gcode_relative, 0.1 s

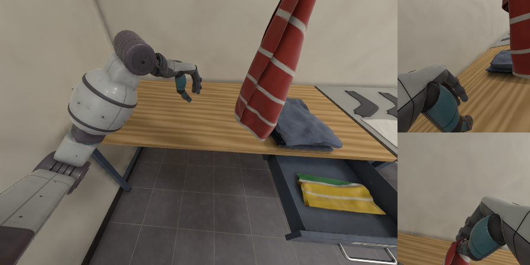R 640 -176 1406, 44 41 -80, 90 -15 42, 0, tips 20 43 154, 32 61 155, 6 63 156. L 732 77 1055, 19 -24 -95, -82 49 -29, 32, tips 22 -32 152, 30 -83 154, 6 -85 154. Base. Head 5 45. Camera 235 7 1329, 70 6 -71, 9 -100 0

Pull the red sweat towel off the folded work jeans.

T1 G91 G1 X1.6 Y0.3 Z0.1 A0.0 B0.0 C-1.0 S0.0
T2 G91 G1 X-2.0 Y-2.7 Z-1.6 A1.2 B0.3 C-4.2 S33.1
T2 M100 (thumb) -1.0 0.9 0.7
T2 M100 (index) 0.0 -2.3 -0.3
